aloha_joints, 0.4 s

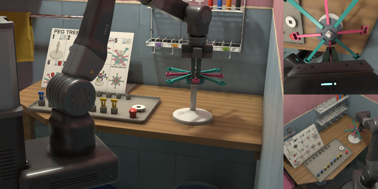R joints -14 31 82 0 67 -46, 554 53 187, 0 0 -100, 86 -50 0, 6. Torso joints 421. Base. Camera -300 -1208 609, 43 85 -31, 90 -45 1
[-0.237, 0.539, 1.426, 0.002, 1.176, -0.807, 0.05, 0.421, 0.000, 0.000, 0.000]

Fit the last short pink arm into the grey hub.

[-0.238, 0.541, 1.434, 0.001, 1.161, -0.806, 0.00, 0.421, 0.000, 0.000, 0.000]
